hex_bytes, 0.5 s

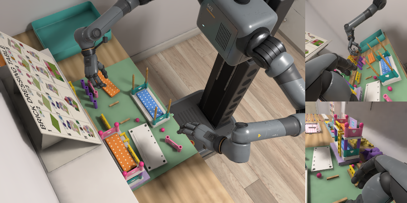R -149 1257 834, 47 88 -11, -19 -2 -98, 34, tips 17 21 124, 26 72 125, 6 72 125, -13 40 67. L 240 1167 522, -27 94 21, 74 34 -58, 96, tips 17 13 122, 29 -106 123, 6 -107 125, -18 -107 121. Base. Camera 1415, 5 86 50, 100 -6 0

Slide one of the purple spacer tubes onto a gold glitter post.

61BA227758CB40E64CA59800800800800800800800800800800800800800800800800800800000800800800800800800800800800800800800800800800
